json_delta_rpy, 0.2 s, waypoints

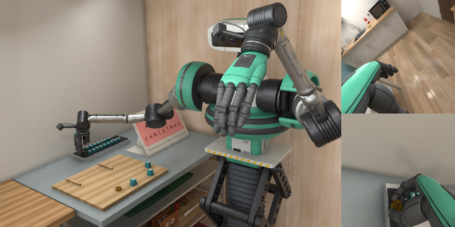R 162 -798 37, 1 0 -100, -51 -86 -1, 16, tips 17 30 124, 24 59 124, 6 62 124, -9 40 60, -21 39 55. L 562 248 494, 0 0 -100, -100 0 0, 96, tips 15 12 123, 21 -106 124, 4 -106 125, -13 -107 122, -28 -104 102. Base. Camera 1192 578 728, -75 -59 -29, -61 79 -3

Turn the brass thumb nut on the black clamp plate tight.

{"right": {"position": {"x": -2.0, "y": 0.7, "z": -1.2}, "rotation": {"roll": 0.2, "pitch": 0.5, "yaw": -24.0}, "grip": 0.01, "thumb": {"thumb_x": -2.1, "thumb_y": 13.9, "thumb_z": -4.0}, "index": {"index_x": -1.1, "index_y": -5.7, "index_z": -1.4}, "middle": {"middle_x": -0.2, "middle_y": -8.8, "middle_z": -3.0}, "ring": {"ring_x": -0.5, "ring_y": 0.5, "ring_z": -2.7}, "little": {"little_x": 0.0, "little_y": 0.5, "little_z": -2.0}}, "left": {"position": {"x": -0.4, "y": 0.3, "z": 0.1}}, "base": {"forward": 0.1, "left": 0.1, "turn_left": 0.0}}
